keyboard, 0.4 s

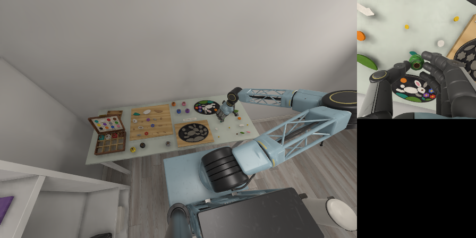R 398 885 596, 0 100 1, -89 0 -46, 30, tips 0 -27 176, 30 20 177, 0 27 179, -30 20 177. Base. Head -12 57. Camera 988, 0 84 54, 100 0 0

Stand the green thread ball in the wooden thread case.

> a90 r17 s20 q2 x15
